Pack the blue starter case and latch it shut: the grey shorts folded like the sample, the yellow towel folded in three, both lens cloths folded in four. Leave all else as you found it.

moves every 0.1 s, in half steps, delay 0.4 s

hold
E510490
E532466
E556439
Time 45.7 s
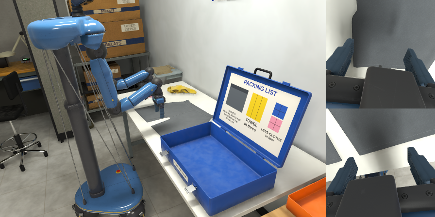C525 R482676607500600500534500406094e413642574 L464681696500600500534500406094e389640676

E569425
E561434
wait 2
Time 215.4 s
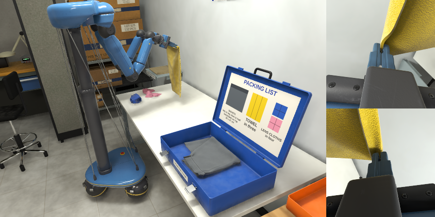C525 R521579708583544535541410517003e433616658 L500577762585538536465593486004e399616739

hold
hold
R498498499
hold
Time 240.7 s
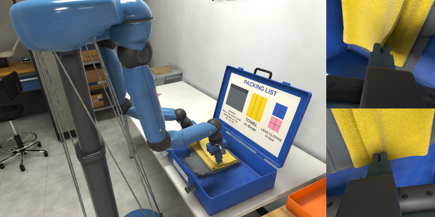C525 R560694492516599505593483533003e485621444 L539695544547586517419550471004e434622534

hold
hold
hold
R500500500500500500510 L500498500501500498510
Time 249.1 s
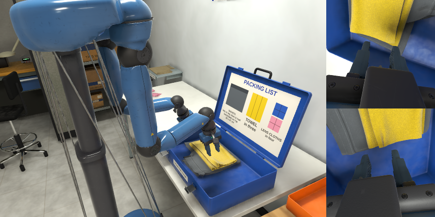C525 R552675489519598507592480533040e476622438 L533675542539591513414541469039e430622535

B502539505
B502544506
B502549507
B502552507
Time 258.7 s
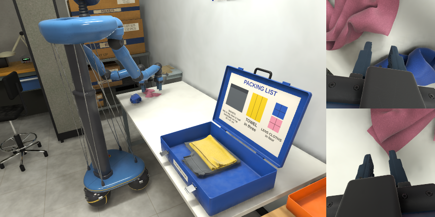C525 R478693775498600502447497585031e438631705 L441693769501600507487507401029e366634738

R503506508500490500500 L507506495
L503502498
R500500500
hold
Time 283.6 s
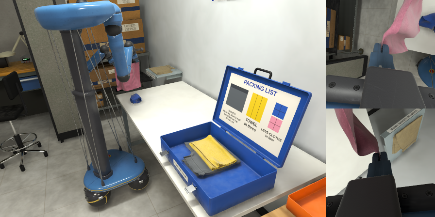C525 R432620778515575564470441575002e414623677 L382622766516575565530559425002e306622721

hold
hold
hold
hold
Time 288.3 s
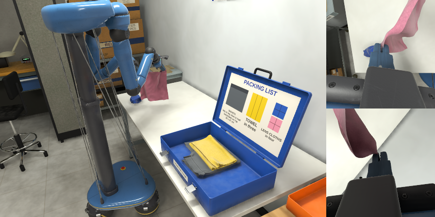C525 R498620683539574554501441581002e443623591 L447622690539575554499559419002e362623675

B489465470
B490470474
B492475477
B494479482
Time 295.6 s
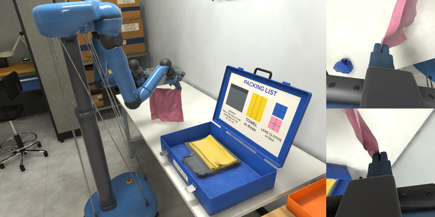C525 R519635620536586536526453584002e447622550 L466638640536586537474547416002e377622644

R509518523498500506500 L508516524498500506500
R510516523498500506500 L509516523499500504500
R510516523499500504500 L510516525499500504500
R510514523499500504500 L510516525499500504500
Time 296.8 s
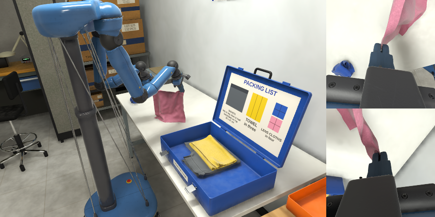C525 R525646635527591533530460586002e457618561 L471649656527591532470540413002e380623638

R507520520499500504500 L507520520
R507520520496500505500 L507520520497500503500
R507520520496500505500 L507522520498500506500
R507522520497500503500 L507522520498500506500
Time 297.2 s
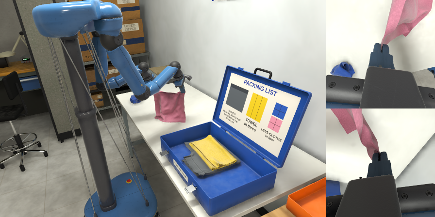C525 R527650640524592531531463588002e460616565 L473653661524592530469537412002e383623637

R506524517497500503500 L508522518497500503500
R504520517499500504500 L506520517497498503500
R503516514499500504500 L503518514497500503500
R503512508 L503512508
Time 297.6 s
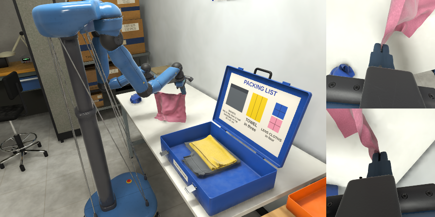C525 R529656645520594528532467589002e464612571 L475659666520594528467533412002e387624636

R502506505499500502500 L502508505499500502500
hold
R500502500
hold
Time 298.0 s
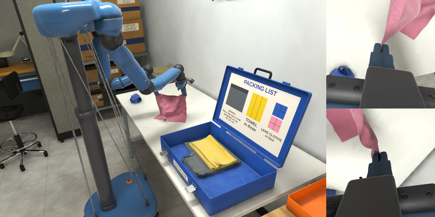C525 R530660648518595526533469589002e466610573 L476663669518595525467530411002e389624636

hold
hold
hold
hold
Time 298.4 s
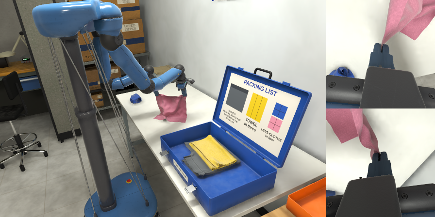C525 R530661649517595526533470589002e467609574 L477664670517595525467530411002e390624636

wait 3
R500498500
L500498500
Re501512503 Le504514501
R498498499e501522503 Le506524502
Re501528503 Le507530503
Re503528503 L500496500e510532502
Re504532506 Le512536502
Re506534507 Le514540503
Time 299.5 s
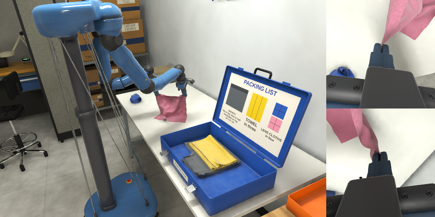C525 R530661649517595526533470589002e467612574 L476664670517595525467530411002e391627636

Re506534507 Le516542504
Re506534507 Le516540504
R502498501e507532509 Le518540505
Re507530509 L500500500e518538505
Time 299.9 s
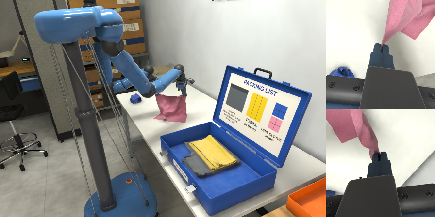C525 R530661649517595526533470589002e468619575 L476664670518595525467530411002e393634637

Re506528507 Le516534504
R500500500e504522506 L500502500e514528503
Re504518506 Le512522502
hold
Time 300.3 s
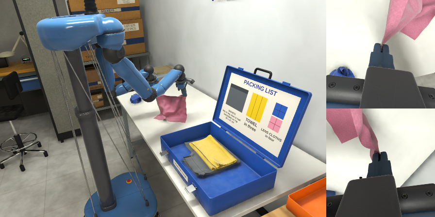C525 R530661649517595526533469589002e469625576 L476664670518595525467530411002e395641638

R498502499e501508503 Le504510501
hold
hold
R500498500
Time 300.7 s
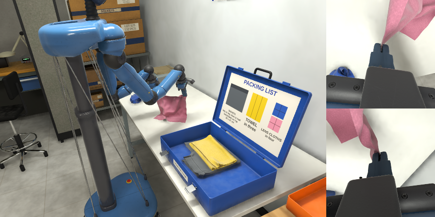C525 R530661649517595526533470589002e470631577 L477664670518595525467530411002e399648639

hold
hold
hold
hold
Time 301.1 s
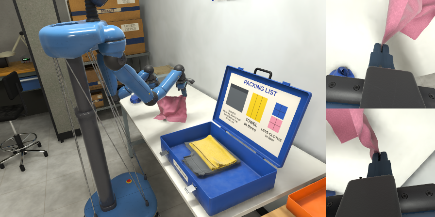C525 R530661649517595526533470589002e470631577 L476664670517595525467530411002e399649639

R501500503 L499500502
R504502506 L500500506
R509502510 L501502513
R511502515 L502504518
R514504520 L502504522502498501500
R513506522 L505506526501498503500
R513508522497500501500 L506508524
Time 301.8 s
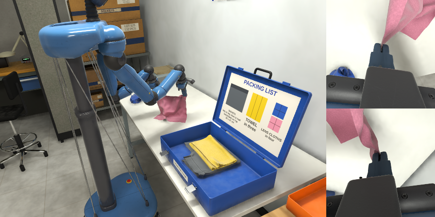C525 R531661650517595526533470589002e471630578 L477664671517595525467530411002e400649639

R513508522 L506508524499500502500
R510510523499500502500 L508510524
R509512523 L508512524499500502500
R510512523499500502500 L509514523
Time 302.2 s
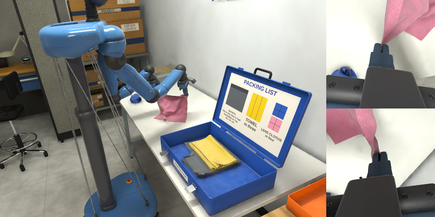C525 R534662654517595526533470589002e473628581 L477665675516595526467530410002e401648639

R509514523 L509514523499500502500
R505514521499500502500 L509514521
R504512519 L509512516499500502500
R502508511 L507508511
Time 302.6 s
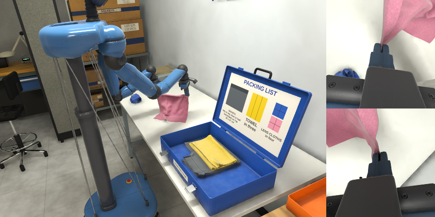C525 R536665659516596525533471590002e476623585 L479668681515596525467529410002e404648641

R502506507499500502500 L504506506
L501502503
hold
hold
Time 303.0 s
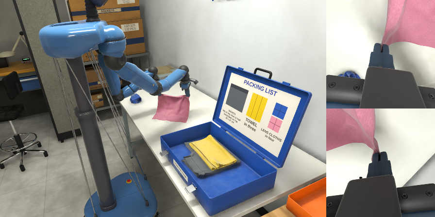C525 R538668664514596524534473590002e478618589 L481671686513596524466527410002e407648643

hold
hold
hold
R499500497 L497500497
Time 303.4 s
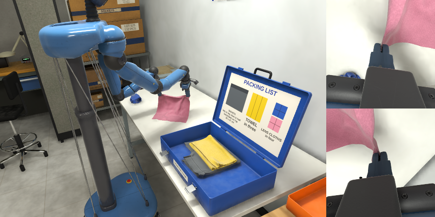C525 R538669665513596524534473590002e479617590 L481672686513596524466528410002e407648643

R496502494 L497502492497500501500
R493506489 L496506488
R493508485499500502500 L495508485499500502500
R494510481 L492510482499500502500
R493512480499498502500 L492512482497500501500
R491514479 L492514482
R493516480 L492516482499500502500
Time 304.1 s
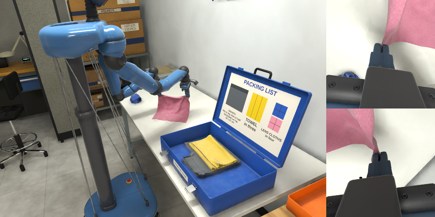C525 R537669664513596524534473590002e478619589 L481672685513596523466526410002e406648642

R493518480 L492516482
R494518483 L494516483
R494518483 L494518483
R494518483501500503500 L494518483
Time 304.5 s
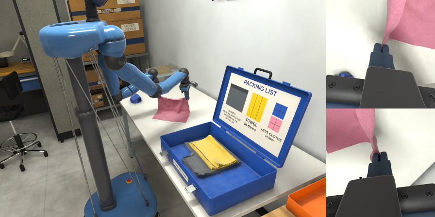C525 R536672659512597523533474591002e476623585 L479675681512597522466525409002e403648641

R492520482 L494516483
R493518485 L493516485
R494518483 L493516485
R494518483 L493516485
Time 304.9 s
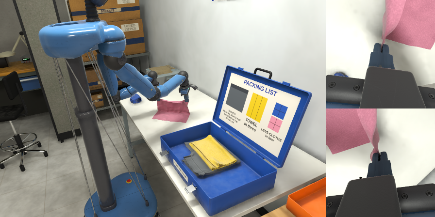C525 R534676655512597523533474591002e474626582 L478679677511597523466525409002e400649639

R492520482 L493516485
R492518482 L494518483501500503500
R494518483 L494516483
R494518483 L493516485500500500500
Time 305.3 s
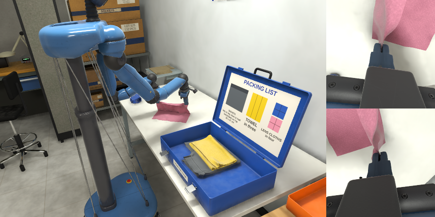C525 R533680651511596524533474591002e472629579 L476683673511597523466525409002e396649638

R494518483 L493516485
R492518482 L493516485
R491518484 L493516485
R494520483 L495518485
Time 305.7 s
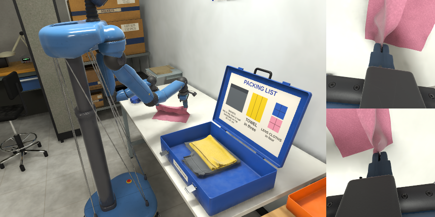C525 R531685647511597524534474591002e470633575 L475687669510597523466525410002e393649637

R494518483501500503500 L495518485
R494518483 L494516483
R494518483 L494516483
R494518483 L493516485499500502500
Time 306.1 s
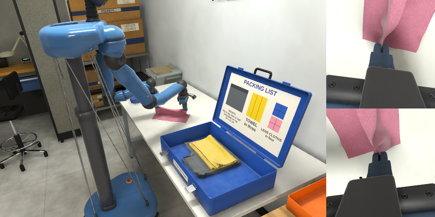C525 R530689644511597524534474591002e468635572 L474690666510597523466525409002e391649637

R492518482 L493516485
R492518482 L493516485
R495516485 L494514487
R494514487 L496512488500500500500
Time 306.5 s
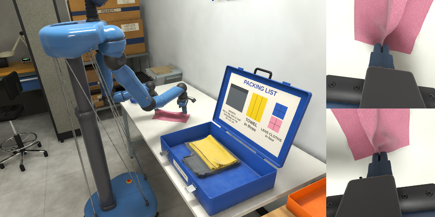C525 R528693640510596524534474590002e466637569 L473694663510597523466525409002e388648637

R495510492 L497510490
R498506495 L498506495
hold
hold
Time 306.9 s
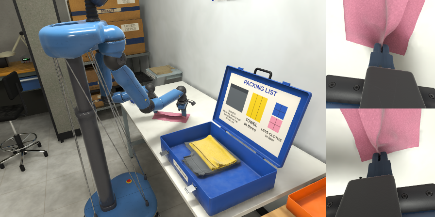C525 R527697636510596524534474590002e464639566 L471698660510597523466525409002e387648637

hold
hold
R501500498 L499500497
R499504497499500502500 L499502497
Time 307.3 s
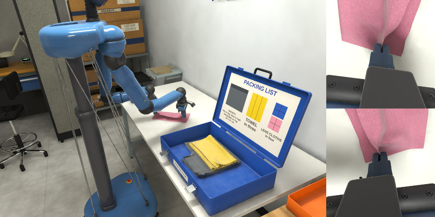C525 R526699635510596524534474590002e463640565 L471699658509597523466525409002e386648637

R496508494497500503500 L498506495497500501500
R497510490495500502500 L496510494497500503500
R498512489495502502500 L497512492495500502500
R496514488495502502500 L497514490495500502500
R494516487492500503500 L495514490495500502500
R494516487492500503500 L495514490495500502500
